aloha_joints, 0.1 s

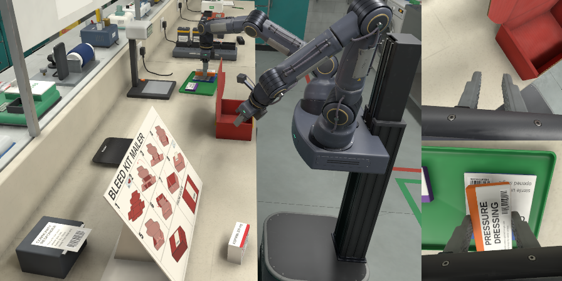R joints 3 62 -59 47 34 76 -41, 590 -470 47, 0 0 -100, 1 -100 0, 51. L joints -22 2 -42 124 28 38 -79, 397 234 138, 39 -45 -81, -61 -78 14, 29. Torso joints 531. Base. Camera 405 1431 744, 7 -86 -50, -100 -9 3
[-0.385, 0.035, -0.727, 2.171, 0.485, 0.663, -1.376, 0.26, 0.059, 1.078, -1.035, 0.823, 0.600, 1.326, -0.722, 0.47, 0.531, 0.000, 0.000, 0.000]

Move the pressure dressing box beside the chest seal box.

[-0.385, 0.035, -0.727, 2.171, 0.485, 0.663, -1.376, 0.26, 0.097, 1.108, -1.038, 0.782, 0.622, 1.329, -0.609, 0.45, 0.531, 0.000, 0.000, 0.000]
